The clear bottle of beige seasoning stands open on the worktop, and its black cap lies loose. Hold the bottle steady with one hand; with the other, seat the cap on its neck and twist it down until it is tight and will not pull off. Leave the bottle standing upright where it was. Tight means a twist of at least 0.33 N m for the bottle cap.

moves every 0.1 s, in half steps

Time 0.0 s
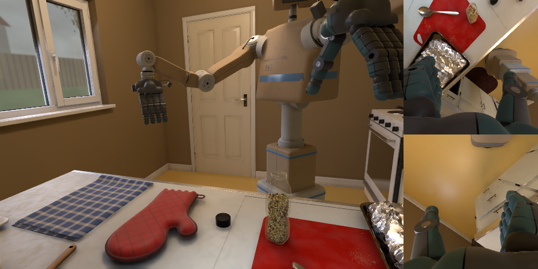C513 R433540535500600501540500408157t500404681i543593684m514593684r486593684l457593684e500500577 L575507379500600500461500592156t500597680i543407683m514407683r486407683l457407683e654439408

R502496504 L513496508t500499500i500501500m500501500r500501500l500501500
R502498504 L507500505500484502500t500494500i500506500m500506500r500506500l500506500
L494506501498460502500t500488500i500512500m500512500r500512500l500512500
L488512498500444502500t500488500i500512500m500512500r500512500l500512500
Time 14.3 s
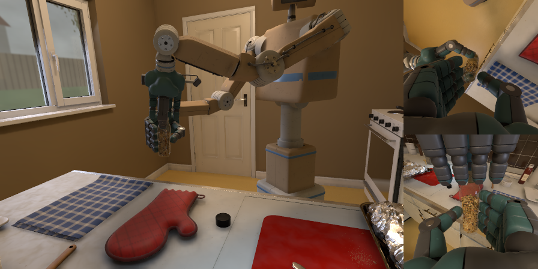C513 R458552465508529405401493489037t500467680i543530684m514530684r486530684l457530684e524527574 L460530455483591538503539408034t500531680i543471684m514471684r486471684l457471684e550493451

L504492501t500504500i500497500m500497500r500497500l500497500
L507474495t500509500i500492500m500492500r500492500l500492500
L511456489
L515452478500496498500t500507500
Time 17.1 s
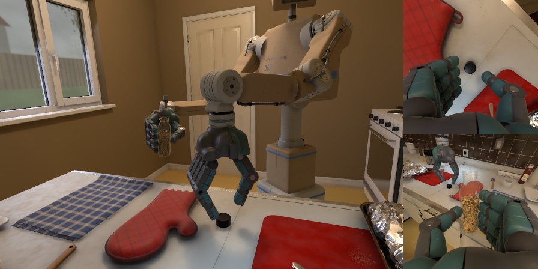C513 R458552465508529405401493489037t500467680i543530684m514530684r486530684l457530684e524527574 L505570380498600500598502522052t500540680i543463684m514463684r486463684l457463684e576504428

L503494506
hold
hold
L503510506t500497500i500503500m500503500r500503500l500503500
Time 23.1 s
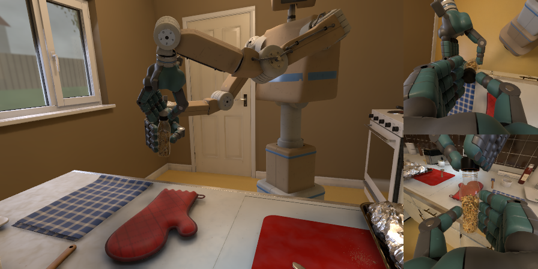C513 R458552465508529405401493489037t500467680i543530684m514530684r486530684l457530684e524527574 L462524452483587547592531477027t500525678i543472683m514472683r486472683l457472683e551491447

L504496514
L504494514
L503498512494500499500
L503502512488498498500
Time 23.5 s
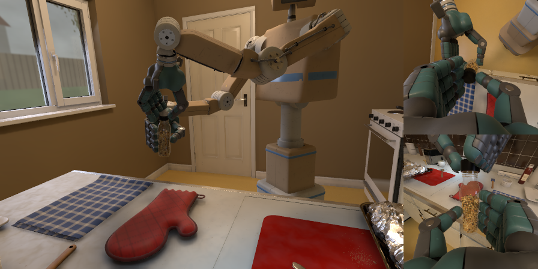C513 R458552465508529405401493489037t500467680i543530684m514530684r486530684l457530684e524528574 L462525454483588544592530476027t500525678i543472683m514472683r486472683l457472683e551491448

L501506512480498499500
L501508512474498499500
L503504510482500498500
hold
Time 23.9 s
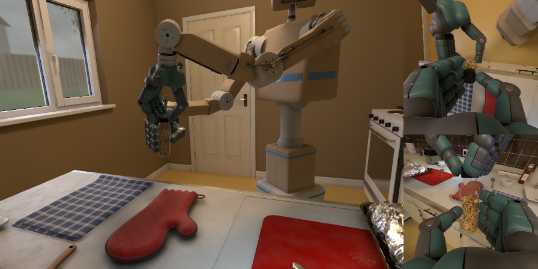C513 R458552466508529405401493489037t500467680i543530684m514530684r486530684l457530684e524528574 L462526456484594531593525473027t500525678i543473683m514473683r486472683l457473683e550495453

hold
hold
hold
hold
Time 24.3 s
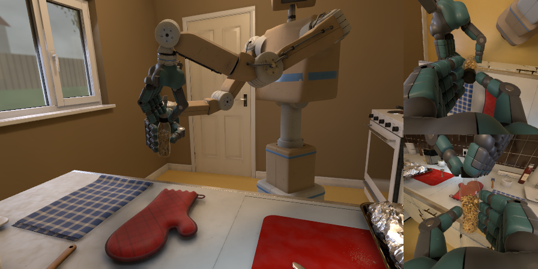C513 R458552465508529405401493489037t500467680i543530684m514530684r486530684l457530684e524527574 L462527455484594531593525473027t500525678i543473683m514473683r486472683l457473683e550494453

L504498501497522506500
L502498502494548515500
L502498502493570521500
L500498502493584525500
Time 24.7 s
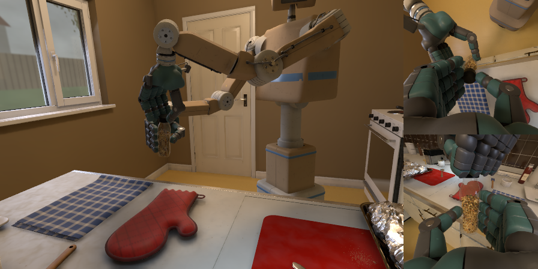C513 R458552466508530405401493489037t500467680i543530684m514530684r486530684l457530684e524528574 L462527455485593533571533438027t500525678i543473683m514473683r486472683l457473683e549493453

L500496502491588527500
L500496502491590527500
L500498504491590527500
L501496506489590528500
